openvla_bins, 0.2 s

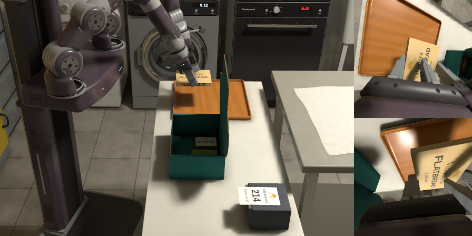R 65 -138 1841, 41 78 47, 0 -52 85, 0. L 74 -203 1923, 39 90 21, 1 22 -98, 40. Base. Camera 986, 0 -85 -53

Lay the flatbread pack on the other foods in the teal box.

126 136 99 129 129 129 0 125 135 99 127 129 128 107 128 128 128
